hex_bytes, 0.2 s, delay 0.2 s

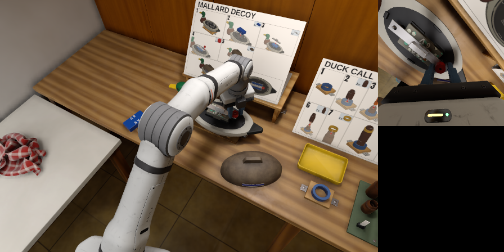R 106 779 627, 0 100 0, 96 0 28, 32. Base. Camera 900, -7 80 59, 100 9 0

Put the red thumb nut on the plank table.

8048017F98027FE9E2B65800800800
